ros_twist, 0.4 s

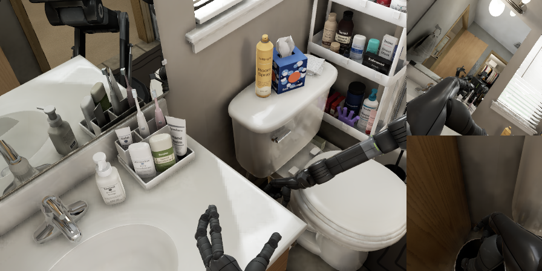R 409 -408 474, 40 50 -77, 75 -66 -3, 41, tips 15 9 125, 15 86 126, 6 43 74, -10 40 66, -22 39 59. L 521 60 1119, -22 -97 -6, -91 23 -34, 96, tips 15 12 123, 21 -106 124, 4 -106 125, -13 -107 122, -28 -104 102. Camera 528 419 1720, 8 -69 -72, -100 -3 -8

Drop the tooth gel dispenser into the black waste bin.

right_twist: {linear: {x: -0.048, y: 0.028, z: 0.174}, angular: {x: 0.00, y: 0.00, z: 0.00}}
right_gripper: {position: 0.041}
right_thumb: {thumb_x: 0.000, thumb_y: 0.000, thumb_z: 0.000}
right_index: {index_x: 0.000, index_y: 0.000, index_z: 0.000}
right_middle: {middle_x: 0.000, middle_y: 0.000, middle_z: 0.000}
right_ring: {ring_x: 0.000, ring_y: 0.000, ring_z: 0.000}
right_little: {little_x: 0.000, little_y: 0.000, little_z: 0.000}
left_twist: {linear: {x: -0.001, y: 0.000, z: 0.000}, angular: {x: 0.00, y: 0.00, z: 0.00}}
left_gripper: {position: 0.096}
left_thumb: {thumb_x: 0.000, thumb_y: 0.000, thumb_z: 0.000}
left_index: {index_x: 0.000, index_y: 0.000, index_z: 0.000}
left_middle: {middle_x: 0.000, middle_y: 0.000, middle_z: 0.000}
left_ring: {ring_x: 0.000, ring_y: 0.000, ring_z: 0.000}
left_little: {little_x: 0.000, little_y: 0.000, little_z: 0.000}
